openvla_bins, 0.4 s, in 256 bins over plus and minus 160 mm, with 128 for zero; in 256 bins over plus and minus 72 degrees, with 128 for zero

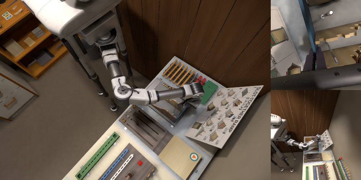R 322 91 1041, 9 40 91, -74 -58 33, 5. Base. Camera 1106, -9 -40 -91

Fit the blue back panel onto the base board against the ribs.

128 128 128 128 128 128 51 128 128 128
